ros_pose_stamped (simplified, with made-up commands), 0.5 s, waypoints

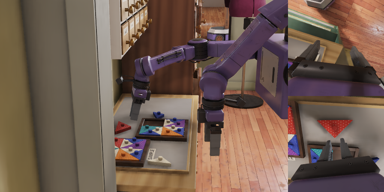R 636 -108 69, 23 2 -97, 9 -100 0, 28. L 390 310 124, 0 0 -100, 0 100 0, 94. Base. Camera 612 1492 666, -1 -95 -31, -100 2 -2
right_pose: {position: {x: 0.6364, y: -0.1078, z: 0.0695}, orientation: {x: -0.992, y: -0.046, z: -0.117, w: 0.006}}
right_gripper: {position: 0.0275}
left_pose: {position: {x: 0.3902, y: 0.3097, z: 0.1238}, orientation: {x: 0.000, y: 1.000, z: 0.000, w: 0.001}}
left_gripper: {position: 0.0940}
base: {forward: 0.0000, left: 0.0000, turn_left: 0.000}

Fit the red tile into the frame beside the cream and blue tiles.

right_pose: {position: {x: 0.6863, y: -0.1044, z: 0.0650}, orientation: {x: -0.985, y: -0.044, z: -0.165, w: 0.005}}
left_pose: {position: {x: 0.3898, y: 0.3097, z: 0.1244}, orientation: {x: 0.000, y: 1.000, z: 0.000, w: 0.001}}
base: {forward: 0.0001, left: 0.0000, turn_left: 0.000}
